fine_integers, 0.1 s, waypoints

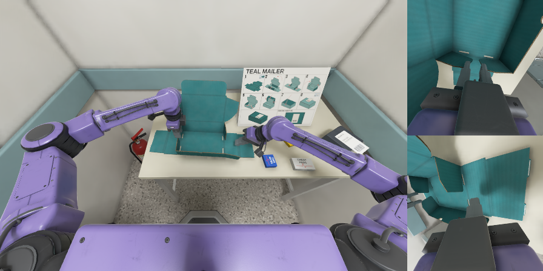R 469 -168 52, 23 53 -82, -5 -83 -55, 0. L 506 121 81, 2 0 -100, -100 6 -2, 24. Base. Head 0 55. Camera 116 -1 611, 58 0 -82, 0 -100 0
46903,-16813,5213,-25492,1537,-2720,0,50594,12140,8066,-21448,22779,-217,2404,0,0,0,-7,9608

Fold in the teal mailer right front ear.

40099,-19084,5616,-26037,1510,-2661,0,50676,12282,6299,-21535,22881,8,2884,15,1,-7,70,9592
